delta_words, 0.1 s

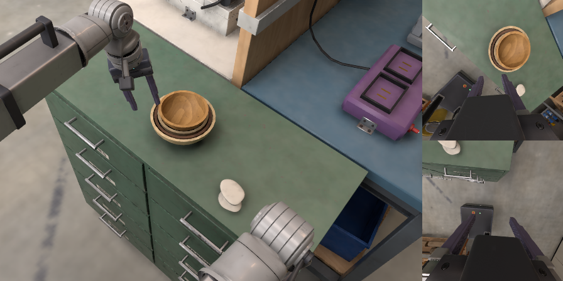R 119 671 181, 0 100 0, 77 0 -64, 80. L -97 667 586, 19 98 6, 95 -19 23, 41. Camera 853, 6 81 59, 100 -8 0

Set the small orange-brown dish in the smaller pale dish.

R right 0 L left 24 near 39 tipaway 0 open 39
